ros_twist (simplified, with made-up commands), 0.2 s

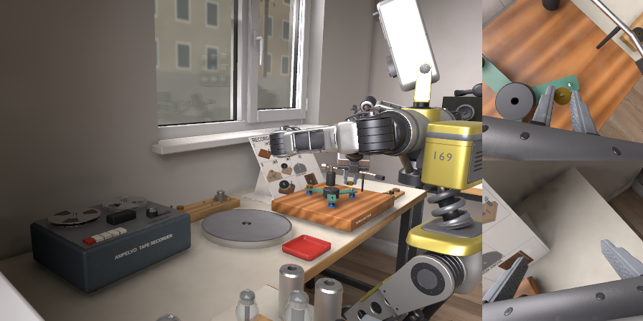R 549 -405 951, 54 -14 -83, -24 -97 0, 110. L 327 -114 844, 31 -37 -88, -77 -64 0, 24. Base. Camera -435 1052 1172, 76 -62 -19, -63 -77 1

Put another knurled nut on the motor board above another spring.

right_twist: {linear: {x: 0.000, y: 0.000, z: 0.000}, angular: {x: 0.00, y: 0.00, z: 0.00}}
right_gripper: {position: 0.110}
left_twist: {linear: {x: -0.025, y: -0.044, z: -0.034}, angular: {x: 0.01, y: -0.05, z: -0.13}}
left_gripper: {position: 0.014}
cmd_vel: {linear: {x: 0.000, y: 0.000}, angular: {z: 0.00}}
